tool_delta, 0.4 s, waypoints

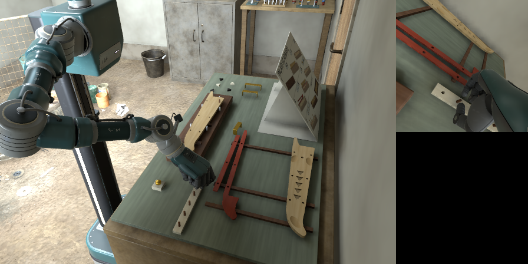R -30 668 651, -1 100 1, 94 1 -33, 6, tips 17 32 106, 18 62 108, 6 43 74, -10 41 66, -21 40 59. Base. Camera 700, -3 59 81, 100 4 0

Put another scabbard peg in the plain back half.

R500500513500500501499t500500500i500499500m500500500l500500499 B499500500
